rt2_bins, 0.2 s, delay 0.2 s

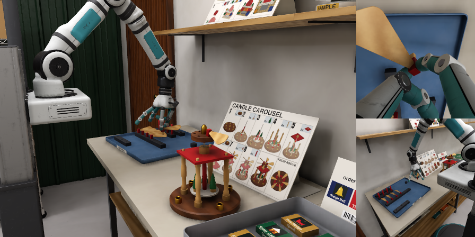R 510 111 139, -15 -4 -99, -70 71 7, 158, tips 0 27 96, 12 -3 146, 69 94 130, -69 95 129, -12 -3 146. Base. Camera -14 -1262 506, 39 89 -22, 91 -41 -2

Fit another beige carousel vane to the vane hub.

0 122 91 141 124 118 74 0 128 128 128 128 128 128 128 128 128 128 128 128 128 128 128 128 128 128
